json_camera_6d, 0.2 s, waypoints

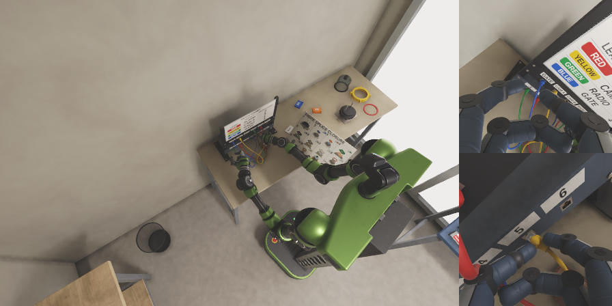R 240 -133 1878, -27 -25 93, 95 10 31, 0, tips 0 -8 143, 12 17 145, -12 -22 98. L 36 17 1556, -37 -41 83, 49 -85 -20, 0, tips 0 13 146, 12 -21 146, -12 22 97. Base. Camera 2552, -5 -44 -89
{"right": {"position": [0.240, -0.133, 1.878], "rotation": [0.168, -0.964, -0.207, 0.947, 0.100, 0.306], "gripper": 0.000, "thumb": [0.000, -0.008, 0.143], "index": [0.012, 0.017, 0.145], "middle": [-0.012, -0.022, 0.098]}, "left": {"position": [0.036, 0.017, 1.556], "rotation": [-0.790, -0.331, -0.516, 0.487, -0.850, -0.200], "gripper": 0.000, "thumb": [0.000, 0.013, 0.146], "index": [0.012, -0.021, 0.146], "middle": [-0.012, 0.022, 0.097]}, "base": [0.000, 0.000, 0.000]}

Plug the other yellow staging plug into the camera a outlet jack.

{"right": {"position": [0.239, -0.136, 1.879], "rotation": [0.170, -0.963, -0.208, 0.947, 0.101, 0.306], "gripper": 0.000, "thumb": [0.000, -0.004, 0.142], "index": [0.012, 0.014, 0.144], "middle": [-0.012, -0.022, 0.097]}, "left": {"position": [0.036, 0.016, 1.557], "rotation": [-0.791, -0.332, -0.514, 0.488, -0.849, -0.203], "gripper": 0.000, "thumb": [0.000, 0.013, 0.146], "index": [0.012, -0.022, 0.146], "middle": [-0.012, 0.022, 0.097]}, "base": [0.000, 0.000, 0.000]}
